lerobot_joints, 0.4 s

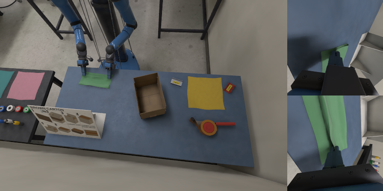R joints -30 -20 122 -24 -57 124, 446 -91 21, 76 4 -64, 65 0 76, 2. L joints -20 -24 124 -17 -52 115, 442 136 18, 77 -3 -64, 64 1 77, 2. Torso joints 627. Base. Camera 932 584 1067, -33 -11 -94, -17 98 -6
{"right_j1.pos": -30.4, "right_j2.pos": -20.4, "right_j3.pos": 121.8, "right_j4.pos": -24.4, "right_j5.pos": -57.3, "right_j6.pos": 124.0, "right_grip.pos": 3, "left_j1.pos": -20.5, "left_j2.pos": -24.3, "left_j3.pos": 123.7, "left_j4.pos": -17.5, "left_j5.pos": -51.9, "left_j6.pos": 114.8, "left_grip.pos": 3, "t1.pos": 627.5, "forward.pos": 0.0, "left.pos": 0.0, "turn_left.pos": 0.0}

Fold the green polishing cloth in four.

{"right_j1.pos": -30.4, "right_j2.pos": -20.3, "right_j3.pos": 121.9, "right_j4.pos": -24.4, "right_j5.pos": -57.6, "right_j6.pos": 123.9, "right_grip.pos": 19, "left_j1.pos": -20.5, "left_j2.pos": -24.0, "left_j3.pos": 123.9, "left_j4.pos": -17.3, "left_j5.pos": -52.6, "left_j6.pos": 114.5, "left_grip.pos": 19, "t1.pos": 627.4, "forward.pos": 0.0, "left.pos": 0.0, "turn_left.pos": 0.0}
